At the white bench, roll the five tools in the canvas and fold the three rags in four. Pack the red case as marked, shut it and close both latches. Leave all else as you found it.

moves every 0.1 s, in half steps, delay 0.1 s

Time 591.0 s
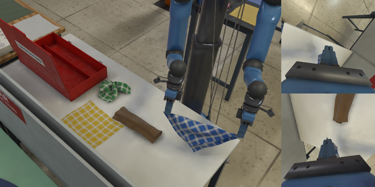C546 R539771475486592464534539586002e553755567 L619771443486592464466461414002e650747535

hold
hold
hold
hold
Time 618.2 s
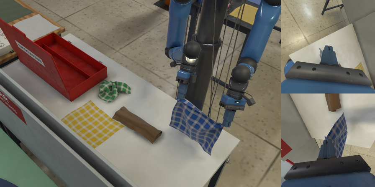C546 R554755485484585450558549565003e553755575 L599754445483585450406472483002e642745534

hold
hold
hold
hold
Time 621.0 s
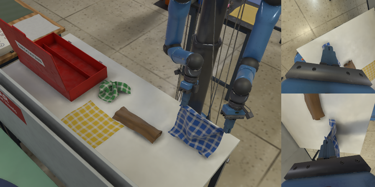C546 R562776494487594468563532571003e551754582 L607776453487594468403481482002e646748539

R523528526508500496500 L521528525507502495500
R523528526508502496500 L523528526505502497500
R521528525507502498500 L523528526507502498500
R521528525507500498500 L521528525508502496500
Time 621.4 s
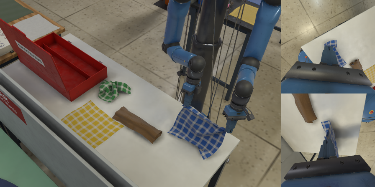C546 R567782499489596474564526572003e549754585 L612782459489596473403484483002e649750543

R521528525508500496500 L521530525508502496500
R521530525508500496500 L521528525508502496500
R521530525508500496500 L521528525508502496500
R521528525508500496500 L521528525507502495500
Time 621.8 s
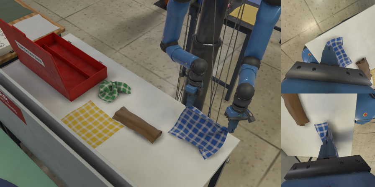C546 R572789505491598480565521573003e547753587 L617789464491598480402488483002e652751547

R523528526508500496500 L521528525507504495500
R521526525507502495500 L521528525508504496500
R520526523507502495500 L521526522507502498500
R519524521507500498500 L519524521507502498500
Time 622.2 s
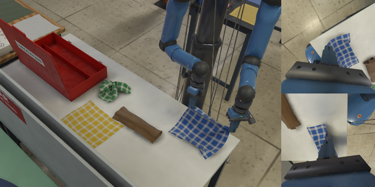C546 R576795510494599486566515574003e545753589 L622795470494599485401491485002e654752551

R515520517506500499500 L516520518505502497500
R510514513504500498500 L512516514
R507506508 L507508508501500498500
R503502502
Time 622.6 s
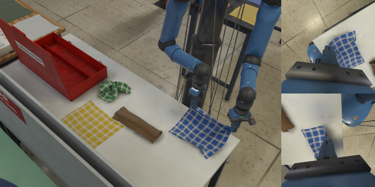C546 R579799514495599489566511574003e544753589 L625799473495599488401493486002e655753554

hold
hold
hold
R493486492497500500500 L493486492499500502500
R487472484495500503500 L487472484495500503500
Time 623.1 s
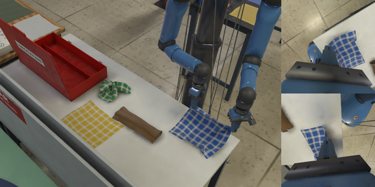C546 R579799513495599489566511574003e544753589 L625799473495599489401494486002e655753554

R481462479492500507500 L482460478492500507500
R476456476489500507500 L478452473489500507500
R476454473489500507500 L478448470489500507500
R476454473488500508500 L478448473489502507500
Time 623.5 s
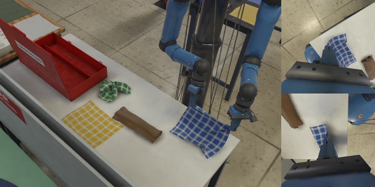C546 R575790508491598482565519573003e545753588 L620790468491598482402488486002e654753551

R478452473488500508500 L478448473489502507500
R476452473491502508500 L477448471489500507500
R474454472491502508500 L475450470491500508500
R472454470489500507500 L474452469491500508500
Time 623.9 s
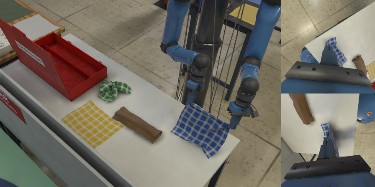C546 R570780502486596475565528571003e547754585 L615778461485596474402482488002e652751546

R472458468489500507500 L473454466492498507500
R469460465492500507500 L472458465492498507500
R469460465494500508500 L470458463492498507500
R469460465492500507500 L469458462492498507500
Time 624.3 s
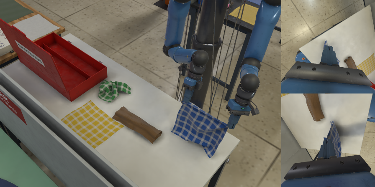C546 R563770495481593468563536569003e550754580 L609768454480593469404476488002e649749540

R469460465492500507500 L470460463492498507500
R469460465492502507500 L472460465492498507500
R471462466493502505500 L472460468495498506500
R472464470495500506500 L474464469495498506500
